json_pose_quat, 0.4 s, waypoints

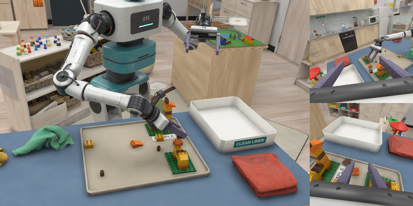R 528 -198 90, 33 69 -65, 90 -43 -1, 49. L 417 96 349, 49 -80 -34, -85 -52 -1, 128. Base. Camera 1082 -1072 783, -55 69 -48, 77 64 4
{"right": {"position": [0.528, -0.198, 0.090], "rotation": [0.228, -0.769, -0.482, -0.354], "gripper": 0.049}, "left": {"position": [0.417, 0.096, 0.349], "rotation": [0.278, 0.713, -0.404, 0.502], "gripper": 0.128}, "base": [0.000, 0.000, 0.000]}

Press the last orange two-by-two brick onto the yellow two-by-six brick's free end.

{"right": {"position": [0.514, -0.186, 0.080], "rotation": [0.288, -0.697, -0.552, -0.357]}}
